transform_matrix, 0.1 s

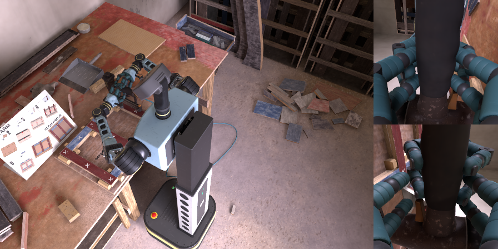R 536 -226 1008, 0 98 -19, 0 19 98, 58, tips 18 -36 131, 19 38 131, -19 37 131, -19 -37 131. L 518 -221 1014, 5 -100 3, -8 -4 -100, 32, tips 18 25 130, 19 -24 130, -19 -24 130, -19 22 130. Base. Camera -473 649 2382, 31 -50 -81, -85 -52 -1
right matrix: -1.000 -0.004 0.000 0.536 0.000 0.188 0.982 -0.226 -0.004 0.982 -0.188 1.008; gripper: 0.058; thumb: 0.018 -0.036 0.131; index: 0.019 0.038 0.131; middle: -0.019 0.037 0.131; ring: -0.019 -0.037 0.131
left matrix: -0.996 -0.076 0.055 0.518 -0.052 -0.037 -0.998 -0.221 0.078 -0.996 0.032 1.014; gripper: 0.032; thumb: 0.018 0.025 0.130; index: 0.019 -0.024 0.130; middle: -0.019 -0.024 0.130; ring: -0.019 0.022 0.130
base: 0.000 0.000 0.000

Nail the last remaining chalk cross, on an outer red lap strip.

right matrix: -1.000 -0.003 0.000 0.536 0.000 0.188 0.982 -0.227 -0.003 0.982 -0.188 1.007; gripper: 0.055; thumb: 0.018 -0.034 0.131; index: 0.019 0.035 0.131; middle: -0.019 0.034 0.131; ring: -0.019 -0.034 0.131
left matrix: -0.993 -0.105 0.057 0.518 -0.054 -0.032 -0.998 -0.220 0.107 -0.994 0.026 1.010; gripper: 0.018; thumb: 0.019 -0.009 0.114; index: 0.020 0.021 0.103; middle: -0.018 0.025 0.095; ring: -0.018 -0.024 0.098
